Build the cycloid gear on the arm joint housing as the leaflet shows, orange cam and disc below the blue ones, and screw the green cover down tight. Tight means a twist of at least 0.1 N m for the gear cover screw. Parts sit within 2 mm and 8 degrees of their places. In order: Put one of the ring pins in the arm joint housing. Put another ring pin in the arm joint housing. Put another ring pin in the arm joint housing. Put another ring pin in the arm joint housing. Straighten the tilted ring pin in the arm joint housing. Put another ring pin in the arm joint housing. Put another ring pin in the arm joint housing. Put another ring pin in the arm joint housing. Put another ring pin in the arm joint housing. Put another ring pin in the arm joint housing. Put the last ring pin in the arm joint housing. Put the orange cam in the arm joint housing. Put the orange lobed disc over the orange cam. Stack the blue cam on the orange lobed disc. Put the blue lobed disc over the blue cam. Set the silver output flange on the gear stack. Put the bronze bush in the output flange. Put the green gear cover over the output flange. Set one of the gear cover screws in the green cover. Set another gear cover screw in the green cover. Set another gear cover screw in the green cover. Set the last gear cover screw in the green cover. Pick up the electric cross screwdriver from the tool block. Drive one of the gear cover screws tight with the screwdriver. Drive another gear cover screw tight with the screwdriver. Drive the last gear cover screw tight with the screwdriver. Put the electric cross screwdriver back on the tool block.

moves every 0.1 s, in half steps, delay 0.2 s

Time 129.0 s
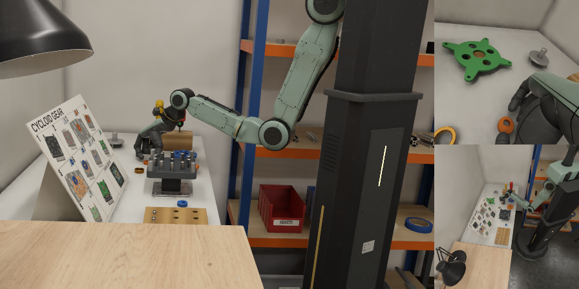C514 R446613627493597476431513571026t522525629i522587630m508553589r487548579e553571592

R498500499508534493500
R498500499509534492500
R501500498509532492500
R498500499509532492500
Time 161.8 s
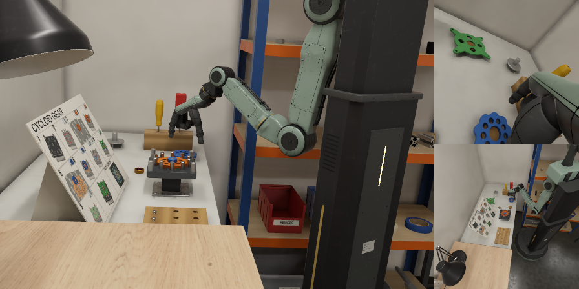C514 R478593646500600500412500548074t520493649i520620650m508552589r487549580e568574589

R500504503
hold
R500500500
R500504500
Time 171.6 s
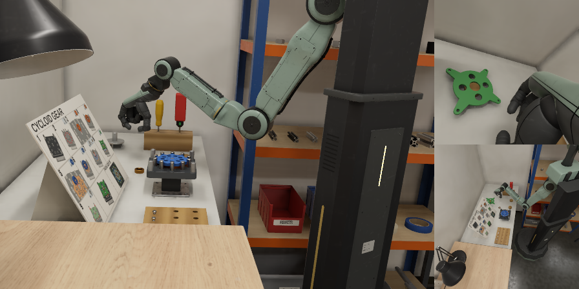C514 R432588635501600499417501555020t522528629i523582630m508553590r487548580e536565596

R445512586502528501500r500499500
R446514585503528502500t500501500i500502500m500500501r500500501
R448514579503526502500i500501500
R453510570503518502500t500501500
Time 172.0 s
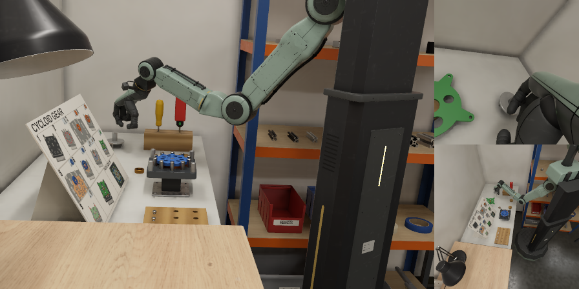C514 R420591654501600498431502572018t522530629i523580630m508553589r486548580e523556604

R457510565504512501500
R460510560503510502500
R467508548
R478506534503502502500
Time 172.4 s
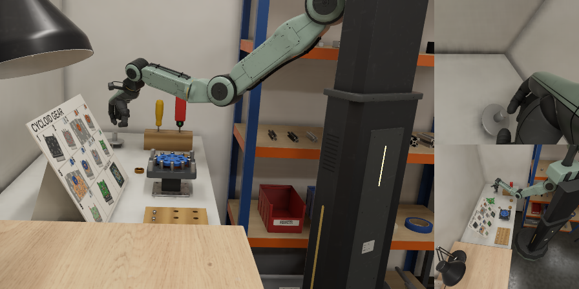C514 R410593670501600499441501581017t522531629i523581630m508553589r486548580e511543612

R490502515
R496500502502500501500
hold
hold
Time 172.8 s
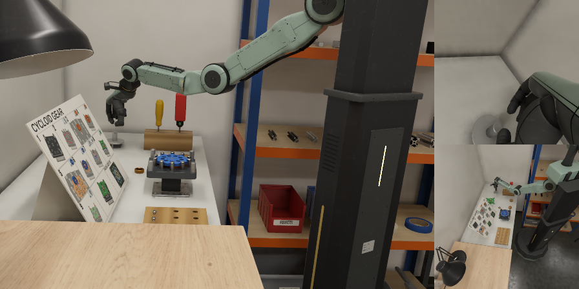C514 R406594677500600500443500582017t522531629i523581630m508553589r486548580e505534617

hold
hold
R501500498
hold
hold
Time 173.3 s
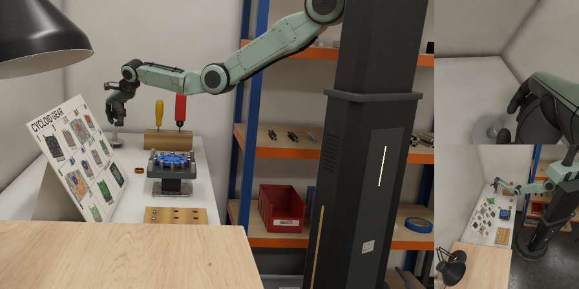C514 R406594676500600500443500582017t522531629i523581630m508553589r486548580e505534617

R500520500
R500540503
R500544503
R499540504
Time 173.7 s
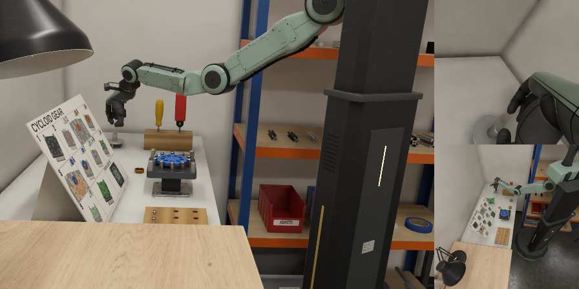C514 R406596676500600500443500582017t522531629i523581630m508553589r486548580e505534617

R500534503
R503526500
R501514498
hold
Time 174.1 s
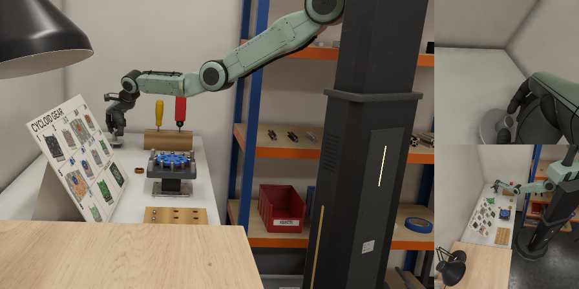C514 R406605677500600500443500582017t522531629i523581630m508553589r486548580e503532618

hold
hold
Rt500502500i500499500
R502500501t500505500i500495500
hold
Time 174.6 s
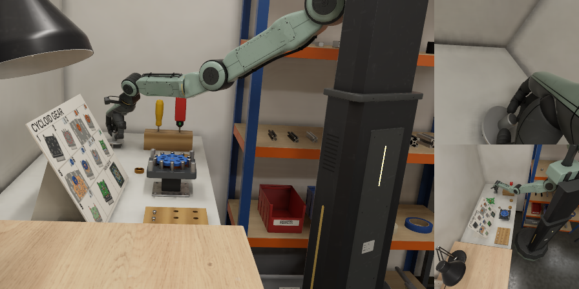C514 R406607677500600500443500582017t522531629i523581630m508553589r486548580e503532618

Ri501495500
Ri501495500
Rt500501500i501495500
Rt500502500i500495500
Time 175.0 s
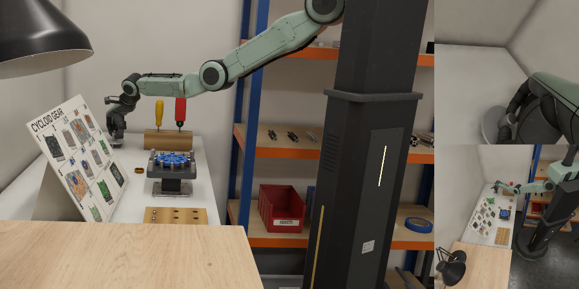C514 R406607677500600500443500582009t522536629i524576630m508553589r486548580e503532618

Rt500503500i499500500
R500500500t500500499i500499499r500500499
Rt501503498i501496498m500500497r500500497
Rt501505497i502493496m500500496r500500496
Rr500500496
R500496500t500507498i501493498m500500496r500500496
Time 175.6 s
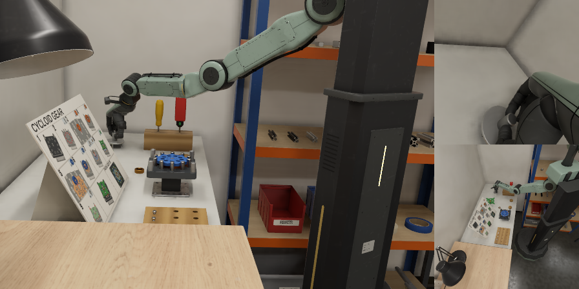C514 R406607677500600500443500582007t522537628i524572630m508553589r486548579e503532618

R500484500m500500496r500500497
R501470498m500500496r500500497
R508466486500498500500i501493496m500500496r500501497
R518466471
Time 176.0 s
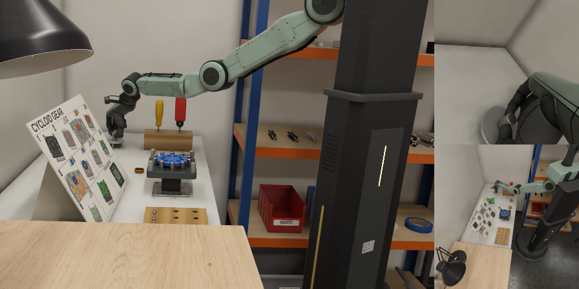C514 R406606677500600500443500582005t522538628i525571631m508553583r486549574e504532618

R525470459500494500500m500500497r500501497
R532474449498488499500m500500497r500501497
R536480444498484499500
R538478438498478499500m500501498r500501498
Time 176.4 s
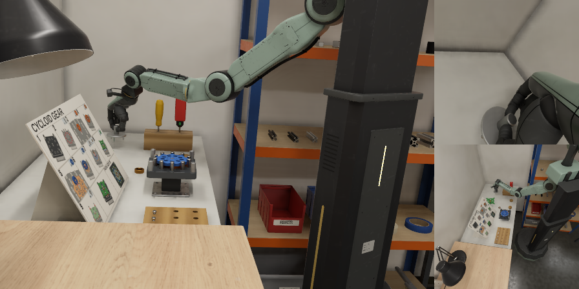C514 R410598671499600500441499581005t522538628i524571631m508553579r486550571e510542613

R544478431500470497500
R545476426500466497500
R546476425498464499500
R548476423498464499500
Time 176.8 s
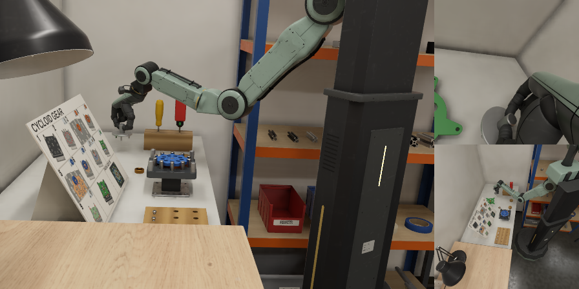C514 R418593657500600501428499569006t522538628i524571631m508554576r486551568e521554606

R548476423498464499500
R548474423498462499500
R548476423497462498500
R546476425497464498500
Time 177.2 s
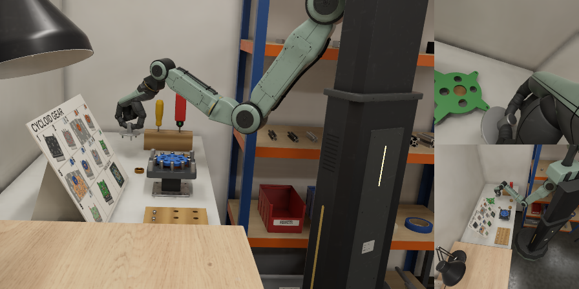C514 R429588640499600501412499547006t522538628i524571631m508554576r486551567e533562600

R546476425497464498500
R546476422498462499500
R546474422498462499500
R548474423497464498500
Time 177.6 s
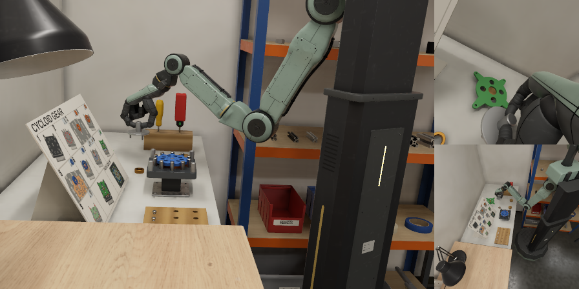C514 R439582623499600501402499521006t522538628i524571631m508554576r486551567e541567595

R548476423497464498500
R546476425498462499500
R546474425500462497500
R546476422498464496500
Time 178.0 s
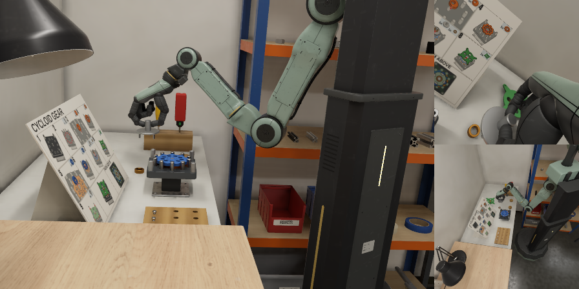C514 R450577606499600501400499493006t522538628i524571631m508554576r486551567e547569592

R546478422497464498500
R547480420498464499500
R550486417498464499500
R549500421497470498500
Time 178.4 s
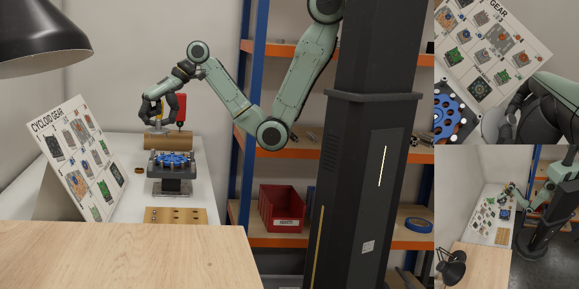C514 R460571589499600501406500466006t522538628i524571631m508554576r486551567e550571588

R543518429498480499500
R531534448498488499500
R517540472
R506534489498498499500
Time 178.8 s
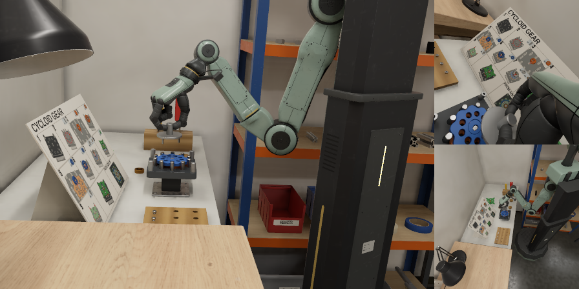C514 R471572572499600501416500446006t522538628i524571631m508554576r486551567e557573584

R502516497
hold
hold
hold
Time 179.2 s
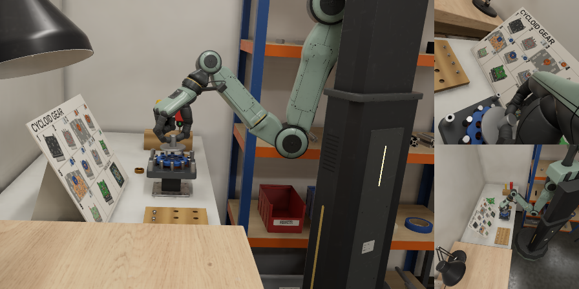C514 R473578568500600501417500444006t522538628i524571631m508554576r486551567e563574583

hold
hold
R500498503
hold
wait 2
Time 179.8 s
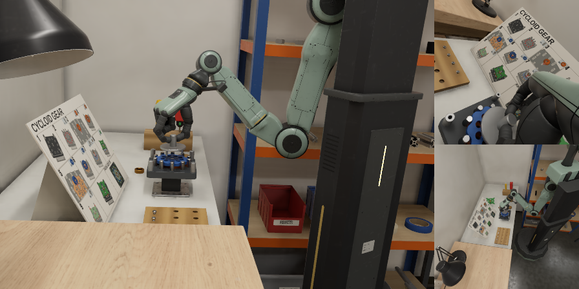C514 R473578568500600500417500444006t522538628i524571631m508554576r486551567e563574583

R501502498498500503500
R502504497495500506500
R501508498
R500512500
R500516500
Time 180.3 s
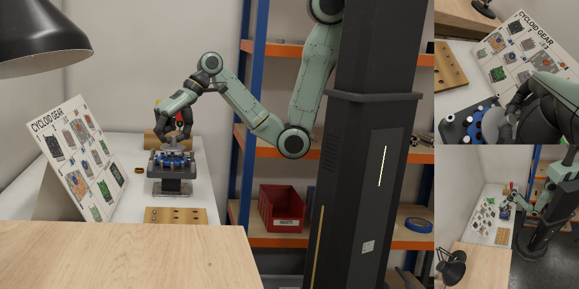C514 R473579568498600498417497444006t522538628i524571631m508554576r486551567e565574583

R500518500
R500516500
R500514500
R500514500500500503500
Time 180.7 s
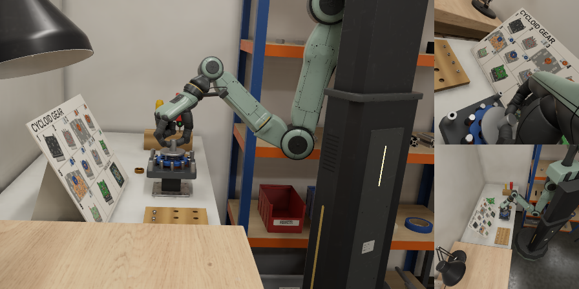C514 R473582568497600498417497444006t522538628i524571631m508554576r486551567e568574583

R501514498
R503510500
hold
hold
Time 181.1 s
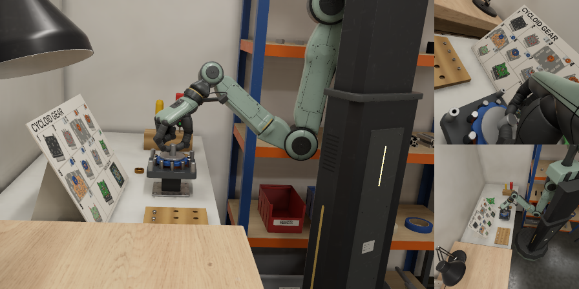C514 R473586568496600498417496444006t522538628i524571631m508554576r486551567e571575583

Rt501505498i501494497r500501500
Rt500502499i500498499r500501500
Rt500499500i500501500r500499500
Rr500499500
Rt500499500i500501500
Rt500499500
Rt500496501i500503500
Rt500492502i499509499m500499504r500499503
Rt500490502i498511500m500498508r500499506
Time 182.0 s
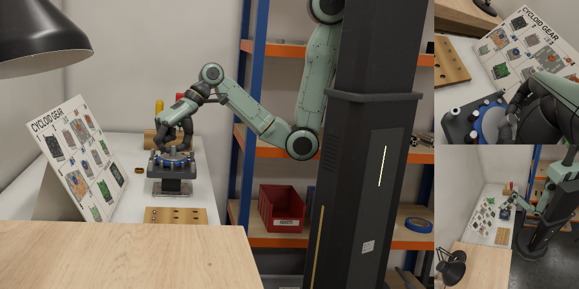C514 R473586568496600498417496444008t522536628i524573631m508554576r486551567e571575582

Rt500490501i498511500m500498509r500498509
Rt500495500m500500508r500499507
Rt500499499m500501505r500499505
R500496500m500501503r500500503
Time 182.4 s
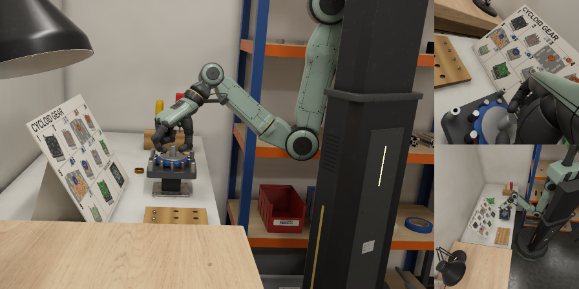C514 R473586568496600498417496444024t522525630i522585631m508552583r486549574e571575582

R500482500t500501499m500500502r500500502
R496470505
R482476519500502500500
R466492540500506497500
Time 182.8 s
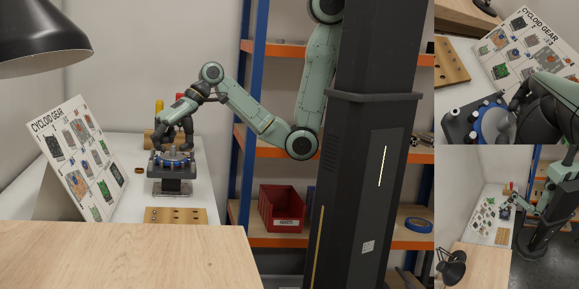C514 R473584568496600498417496444027t522524629i522588631m508552589r486548579e570574583

R450510560500512497500
R439522571501518498500
R435528576501520498500
R435530576501520498500
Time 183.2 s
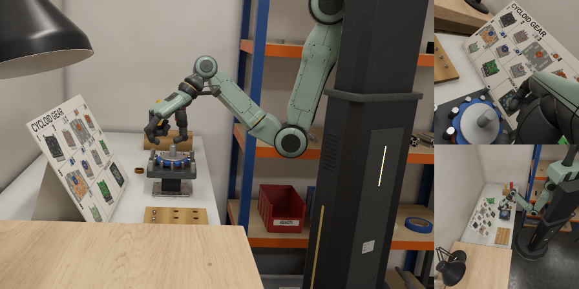C514 R466582576497600498415497448027t522524629i522588631m508552589r486548579e562573585

R436538575503522500500
R440548573503522500500
R449560562503520500500
R461566546503516500500
